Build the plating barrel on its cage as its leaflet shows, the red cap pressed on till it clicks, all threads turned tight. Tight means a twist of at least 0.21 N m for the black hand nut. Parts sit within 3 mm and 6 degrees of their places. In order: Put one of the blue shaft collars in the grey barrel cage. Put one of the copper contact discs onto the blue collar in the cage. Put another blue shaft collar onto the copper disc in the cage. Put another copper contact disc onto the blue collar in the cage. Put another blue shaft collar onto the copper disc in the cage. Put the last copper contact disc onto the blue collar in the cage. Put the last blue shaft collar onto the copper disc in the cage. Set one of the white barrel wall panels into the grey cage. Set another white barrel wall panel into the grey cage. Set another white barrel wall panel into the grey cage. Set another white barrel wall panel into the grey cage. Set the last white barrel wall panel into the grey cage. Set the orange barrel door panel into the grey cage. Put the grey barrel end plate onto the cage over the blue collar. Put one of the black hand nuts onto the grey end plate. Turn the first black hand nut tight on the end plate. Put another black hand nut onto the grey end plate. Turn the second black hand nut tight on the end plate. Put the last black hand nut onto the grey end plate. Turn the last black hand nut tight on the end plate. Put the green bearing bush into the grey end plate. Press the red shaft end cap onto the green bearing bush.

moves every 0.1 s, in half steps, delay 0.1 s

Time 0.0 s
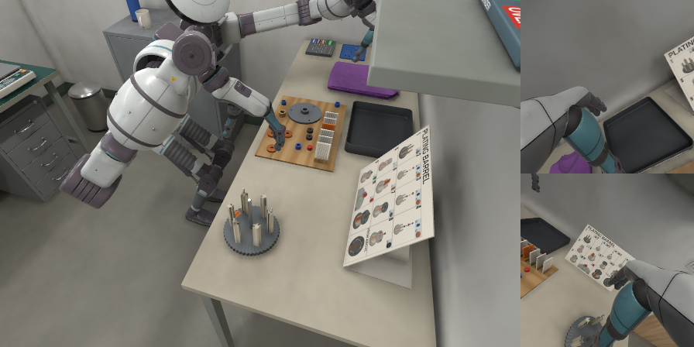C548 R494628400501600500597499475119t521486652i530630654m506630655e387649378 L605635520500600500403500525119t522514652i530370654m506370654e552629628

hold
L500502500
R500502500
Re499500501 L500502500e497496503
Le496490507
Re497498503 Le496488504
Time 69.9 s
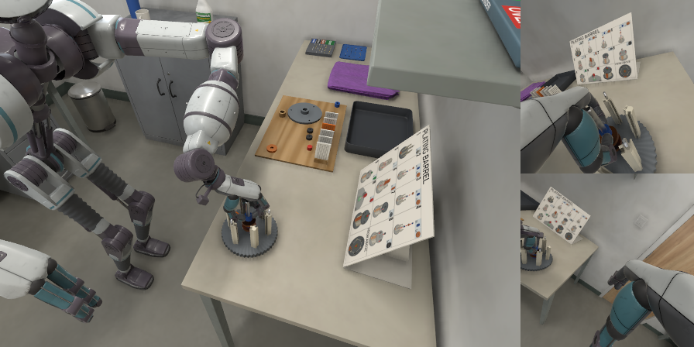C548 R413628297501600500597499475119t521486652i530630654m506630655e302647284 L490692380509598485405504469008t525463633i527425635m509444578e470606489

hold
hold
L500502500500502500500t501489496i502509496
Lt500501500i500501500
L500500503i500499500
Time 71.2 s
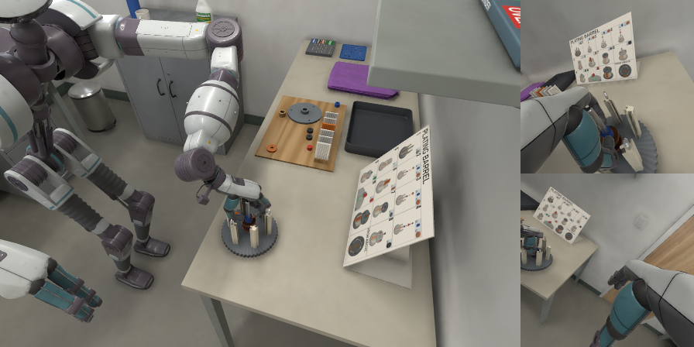C548 R413628297501600500597499475119t521486652i530630654m506630655e302647284 L491692380509599485405504470017t526469633i526420634m509444578e470606489

L500466500
L500434500t499500500e500460508
L500404500t499498500i500498500m500501504e500442514
L503398517t499497500m500501507e498440527
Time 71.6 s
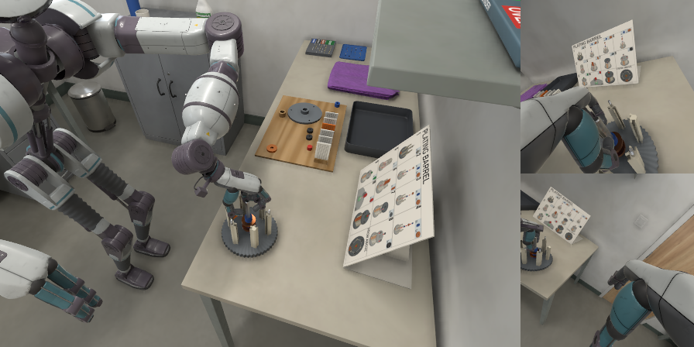C548 R413628297501600500597499475119t521486652i530630654m506630655e302647284 L491679380509598485405504470016t525469633i526420635m509444579e470598491

L507418550503498503500t499497501m500500507e498452555
L512454581503498503500t499503501i499494501m499500508e497468582
L518502603504498501500t500507501i499491500m499500507e495494598
L521534615504498501500t500510501i499489501m500501506e491510602
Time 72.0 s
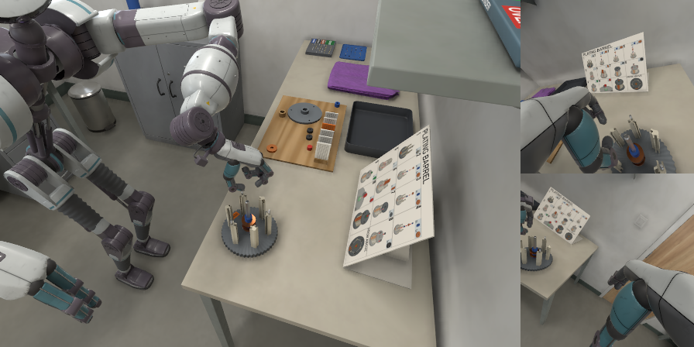C548 R413628297501600500597499475119t521486652i530630654m506630655e302647284 L493669396509599487405504469020t524470634i525414635m508445589e469592507

L521544617503498503500i499493501e485514602
L518542615503496503500e481512603
L516542616506496503500t500501500m500500501e478516597
L516540616e471514602
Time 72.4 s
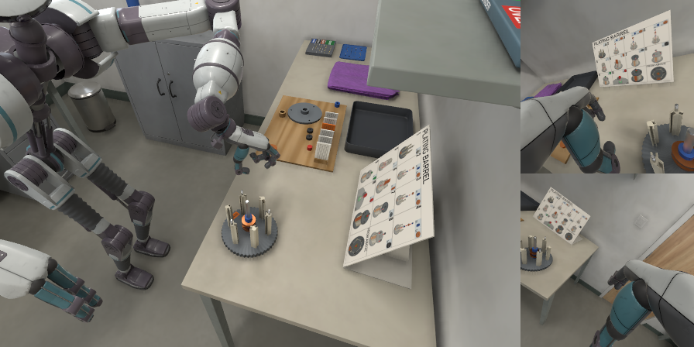C548 R413628297501600500597499475119t521486652i530630654m506630655e302647284 L497678421507599489406503467030t524477634i524407636m509446593e465595529

L518542617503498503500e466514602
L519538616503496503500e463512593
L516544616506496503500e460518590
L518540615504498501500e454512590
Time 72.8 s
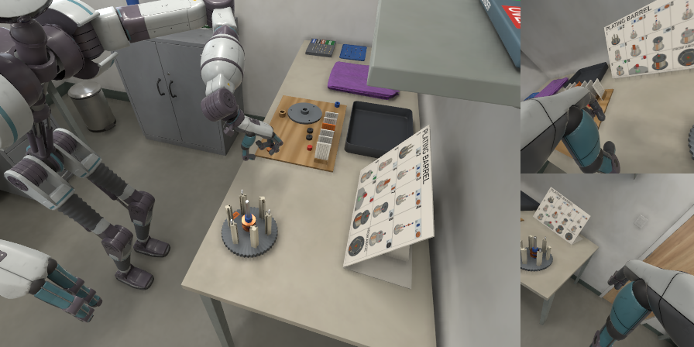C548 R413628297501600500597499475119t521486652i530630654m506630655e302647284 L501687447506600492406503465030t524477634i524407636m509446593e457598550

L518540615504498501500e450514589
L516542613503498503500e449514582
L518540609503496503500e452508570
L514540588
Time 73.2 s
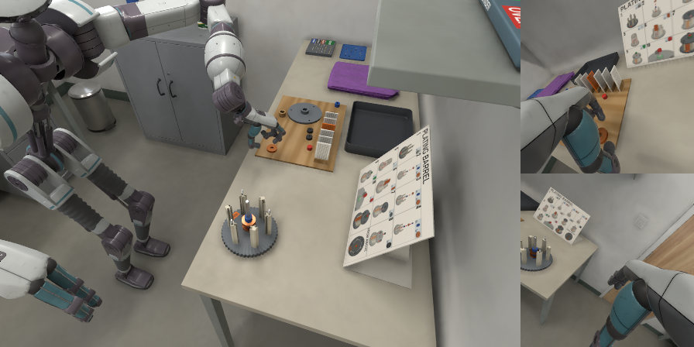C548 R413628297501600500597499475119t521486652i530630654m506630655e302647284 L504696471504600494407502464030t524477634i524407636m509446593e446601568

L508536551
L503530523
hold
L501502499
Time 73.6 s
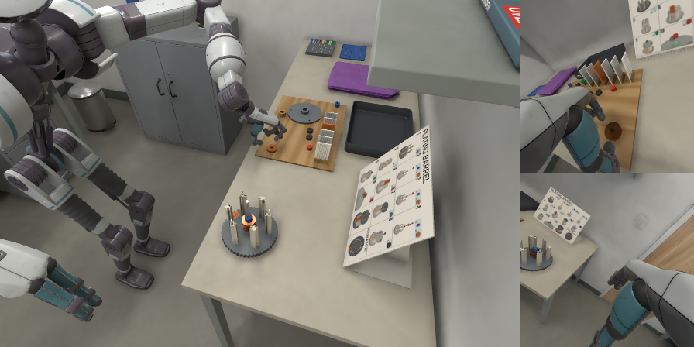C548 R413628297501600500597499475119t521486652i530630654m506630655e302647284 L505702478504600495407502463030t524477634i524407636m509446593e443603572

L501500499
hold
hold
hold
L511518500
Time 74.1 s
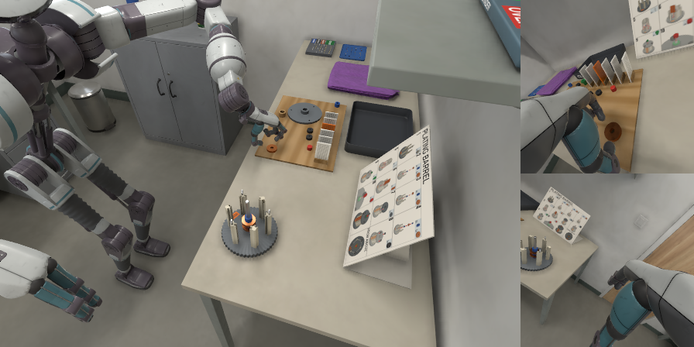C548 R413628297501600500597499475119t521486652i530630654m506630655e302647284 L505702478504600495407502463030t524477634i524407636m509446593e443603572

L520536500503500500500
L517544500e513514484
L513536501t500498499i500501499e509510489
L504524501t500495499i501505499e504504496
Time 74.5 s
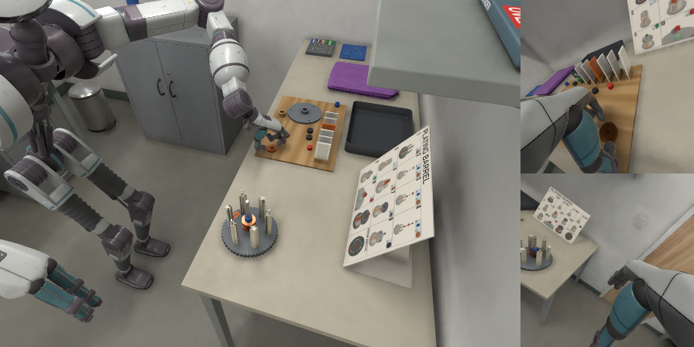C548 R413628297501600500597499475119t521486652i530630654m506630655e302647284 L509710479504600496407502463030t524476634i524407636m509446593e445606569

Lt500492499i501508499e501504499
L497502500t500490500i501510500
Lt500492500i501511500
L500502500t500500499i500503499m500500499
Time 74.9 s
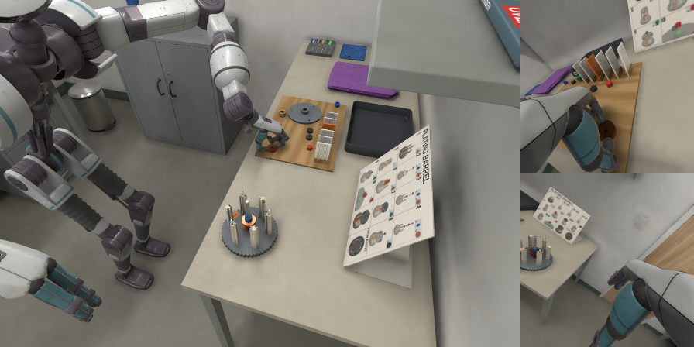C548 R413628297501600500597499475119t521486652i530630654m506630655e302647284 L509711479504600496407502463020t524470634i525414636m509446593e445607569

L500502500t501492496i502510495m500500496
L500492500t502484493i503517491
L500480500t502481493i503518491m500500496
L500482500t502479492i504520491m500500496
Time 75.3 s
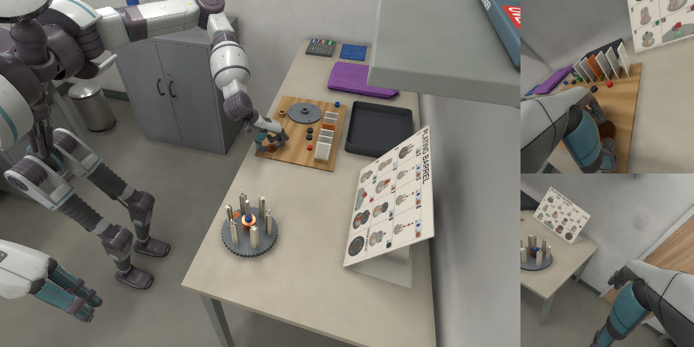C548 R413628297501600500597499475119t521486652i530630654m506630655e302647284 L509709479504600496407502463020t525470633i525415635m509446589e445606569

Lm500500496
Lm500500496
Lm500500496
L500496500
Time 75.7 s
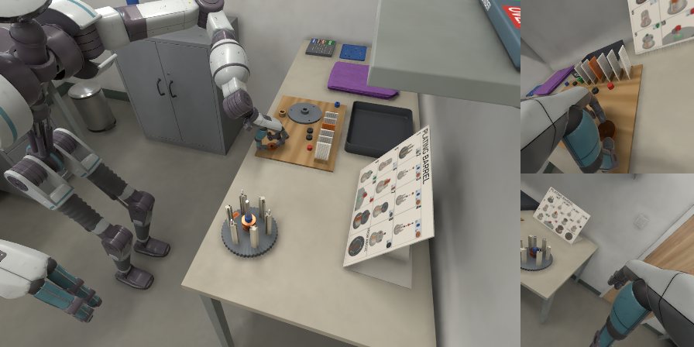C548 R413628297501600500597499475119t521486652i530630654m506630655e302647284 L509708479504600496407502463019t525470633i527415635m509445584e445606569

L500476500m500500496
L500452494e496476507
L494432469e507464493
L489424441500502500500t502479492m500499498e521468470
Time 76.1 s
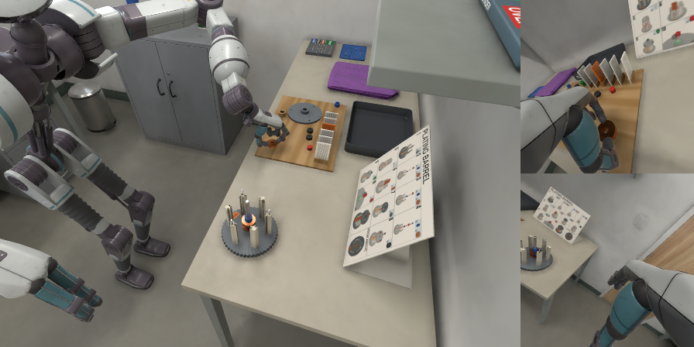C548 R413628297501600500597499475119t521486652i530630654m506630655e302647284 L508699476504600495407502463019t525470633i527415635m509445580e445602569

L485436411e538476445
L479456391501502501500e551482424
L478464381e556486408
L478466381500504503500e551484404
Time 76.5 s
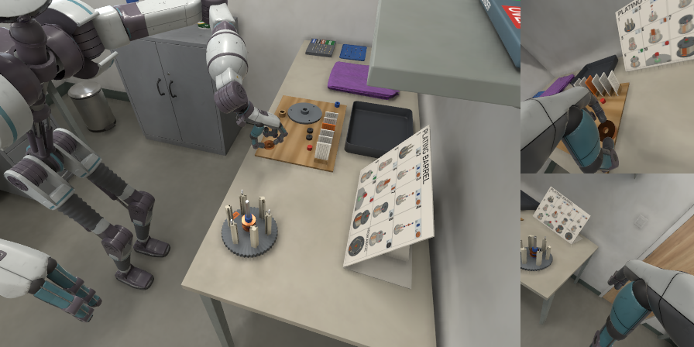C548 R413628297501600500597499475119t521486652i530630654m506630655e302646284 L504688455504600496407502464020t525470634i527415635m509444579e455598555

L478464381e547482400
L475466384e541486403
L478464384500502500500e536486400
L478466384500504500500e532486395
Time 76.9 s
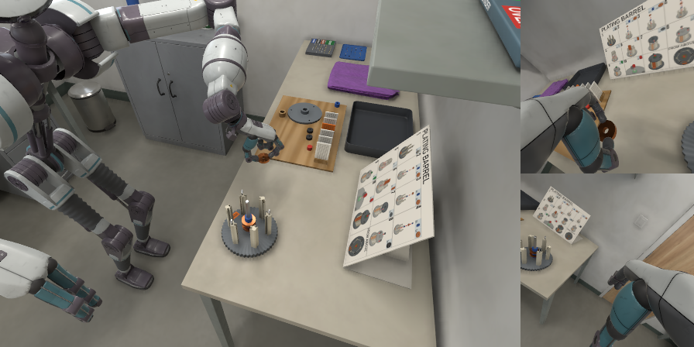C548 R413628297501600500597499475119t521486652i530630654m506630655e302646284 L500680429503600495406501466020t525470634i527415635m509444579e464594533

L478468384500504500500e527488394
L475466384e522490394
L478462384500502500500e515482393
L478464384500504500500e509482393
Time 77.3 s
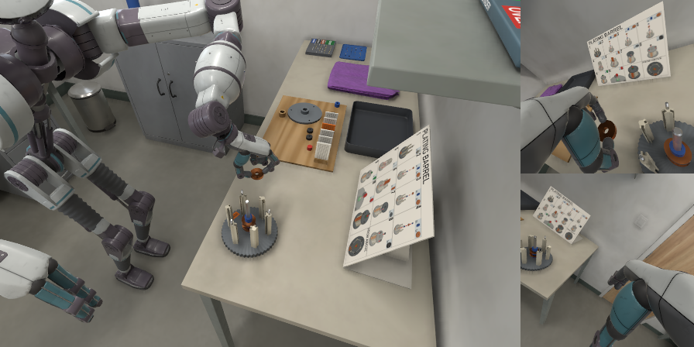C548 R413628297501600500597499475119t521486652i530630654m506630655e302646284 L495673404503600496405501468020t525470634i527415635m509444579e469591509

L478466390e505490397
L479474399499502501500e500496404
L486488424497502500500e499500434
L492504455499502499500e499506459
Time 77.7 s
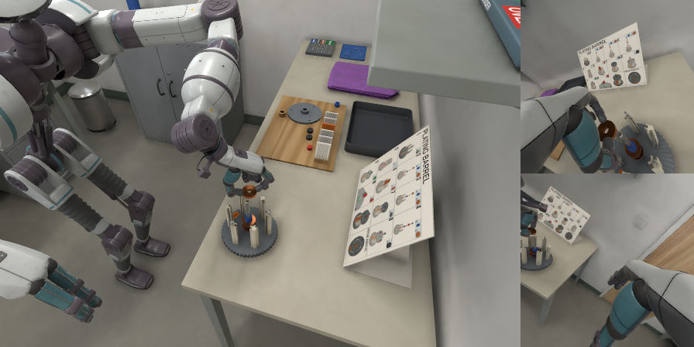C548 R413628297501600500597499475119t521486652i530630654m506630655e302646284 L490668383502600495405500470020t525470634i527415635m509444579e469590490

L496508482e499504479
Le500504497
hold
hold
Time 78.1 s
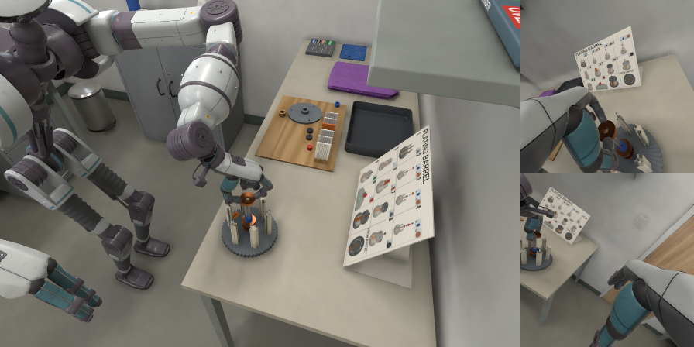C548 R413628297501600500597499475119t521486652i530630654m506630655e302647284 L490669380502600495405501470020t525470634i527415635m509444579e469591487

hold
hold
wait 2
L499510501
L497522500
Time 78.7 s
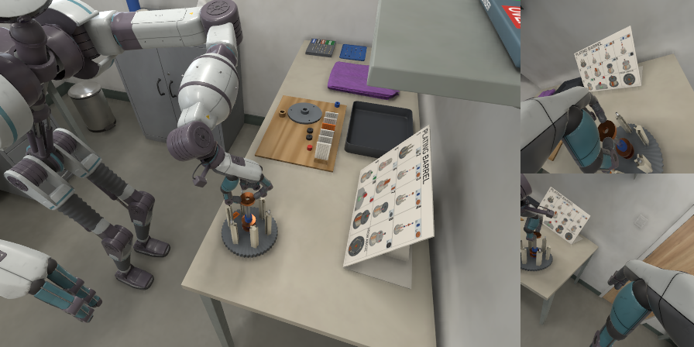C548 R413628297501600500597499475119t521486652i530630654m506630655e302647284 L490669380503600495405501470020t525470634i527415635m509444579e469592487

L497538500e501518499
L500548500e501522496
L500558500e501530496
L500562500e501534496
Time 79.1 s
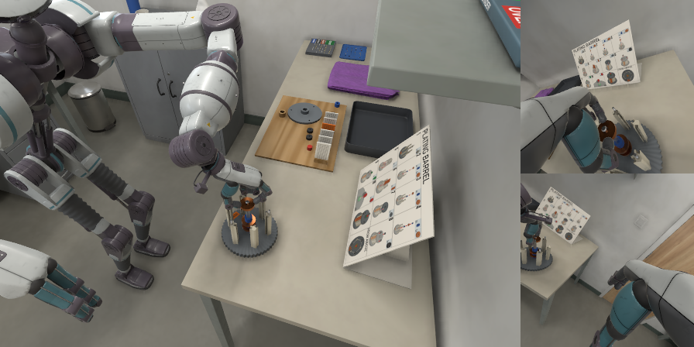C548 R413628297501600500597499475119t521486652i530630654m506630655e302647284 L490678380502600495405501470020t525470634i527415635m509444579e469597486

L499558501e500532494
L499548501e500526497
L500526500e500514500
Le500504500
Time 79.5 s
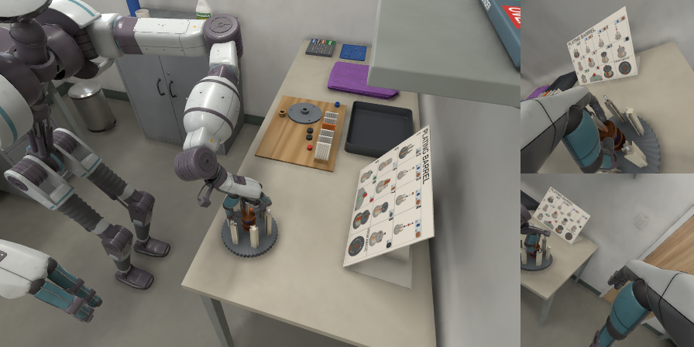C548 R413628297501600500597499475119t521486652i530630654m506630655e302647284 L490690380502600495405501470020t525470634i527415635m509444579e469603485

hold
hold
L500502500t502484494i501515494
Lt500494498i500506498
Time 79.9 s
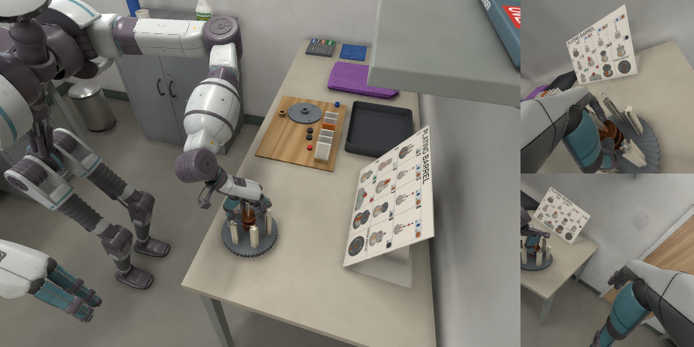C548 R413628297501600500597499475119t521486652i530630654m506630655e302647284 L490690380502600495405501470020t525470634i527415635m509444579e469602485

Lt500501500i501500500
Li501499500
Lt500501500
Lt500501500i500499500
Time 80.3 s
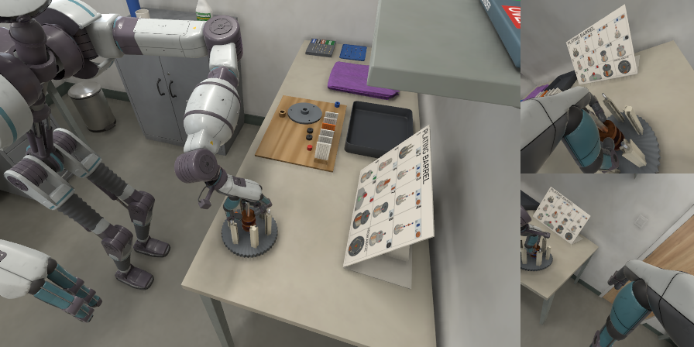C548 R413628297501600500597499475119t521486652i530630654m506630655e302647284 L490690380503600495405501470022t525471634i526413635m509444579e469603485

Lt500502500i500499500
Lt500503500i500499500
L500496500i500499500
L500474500t500501500
L503446503t500499500m500500501
